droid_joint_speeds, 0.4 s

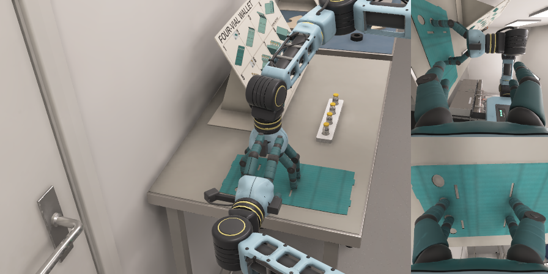R joints 89 38 -105 97 89 -75 -106, 471 -140 15, -3 1 -100, -97 25 3, 101, tips 19 -59 131, 19 59 131, -19 59 131, -19 -58 131. L joints 58 36 -71 77 152 -66 85, 474 -6 141, -26 -96 -9, -2 -8 100, 112, tips 19 66 131, 19 -66 131, -19 -66 131, -19 66 131. Torso joints 677. Base. Camera 470 761 765, 13 -81 -57, -99 -10 -8

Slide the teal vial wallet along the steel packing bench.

[0.13, 0.01, 0.04, -0.01, 0.13, -0.11, -0.04, 0.29, 0.000, 0.023, -0.002, 0.000, -0.027, 0.000, 0.000, -0.027, 0.000, 0.000, 0.022, -0.001, 0.00, 0.01, 0.00, 0.01, 0.00, 0.00, 0.01, 0.00, 0.000, 0.000, 0.000, 0.000, 0.000, 0.000, 0.000, 0.000, 0.000, 0.000, 0.000, 0.000, -0.003, 0.000, 0.000, 0.000]
